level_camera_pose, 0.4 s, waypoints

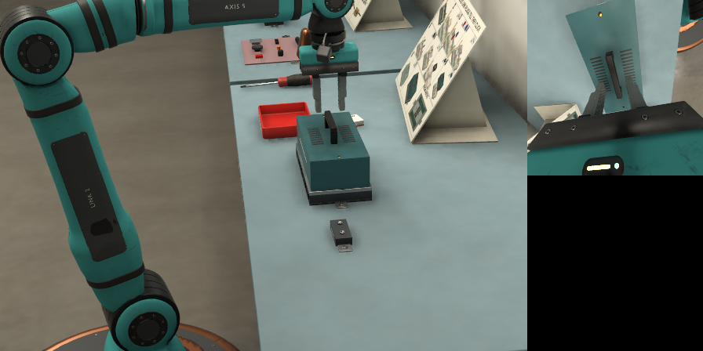R 100 620 1602, 1 100 -1, -100 1 -7, 36. Base. Camera 782, -2 43 90, 100 5 0
R525655651501600499400501493036 B500500500

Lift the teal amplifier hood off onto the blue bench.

R525665651501600500400501493036
